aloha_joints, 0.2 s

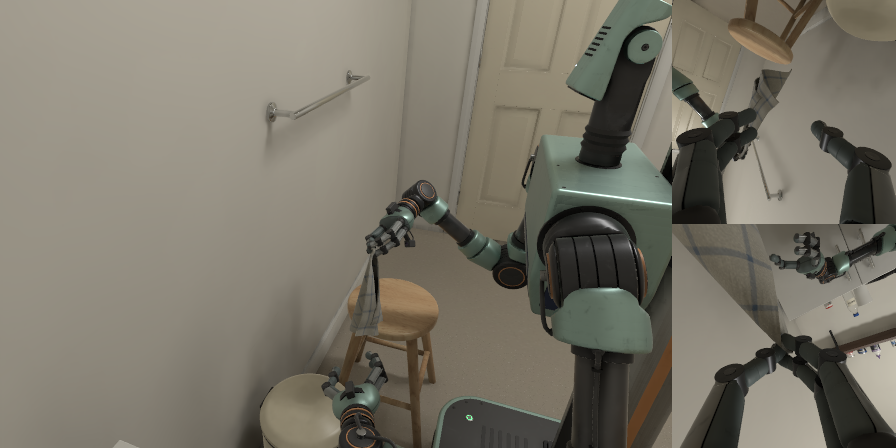R joints 2 8 126 78 -82 -113, 437 -37 803, 25 95 -21, -85 32 41, 0, tips 0 -7 146, 12 3 148, -12 -1 146. L joints -16 32 105 -71 62 22, 414 168 631, 34 -92 -21, 86 39 -34, 60, tips 0 39 145, 12 -38 146, -12 -38 146. Torso joints 447. Camera 230 792 1311, 30 -83 -47, -94 -35 1
[-0.285, 0.566, 1.825, -1.232, 1.081, 0.386, 0.47, 0.000, 0.039, 0.145, 0.012, -0.038, 0.146, -0.012, -0.038, 0.146, 0.037, 0.137, 2.206, 1.355, -1.425, -1.973, 0.00, 0.000, -0.007, 0.146, 0.012, 0.003, 0.148, -0.012, -0.001, 0.146, 0.447]

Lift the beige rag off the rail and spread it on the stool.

[-0.243, 0.524, 1.780, -1.241, 1.152, 0.389, 0.40, 0.000, 0.034, 0.145, 0.012, -0.033, 0.146, -0.012, -0.033, 0.146, 0.037, 0.137, 2.205, 1.355, -1.425, -1.973, 0.00, 0.000, 0.004, 0.141, 0.012, -0.006, 0.143, -0.012, -0.007, 0.143, 0.447]
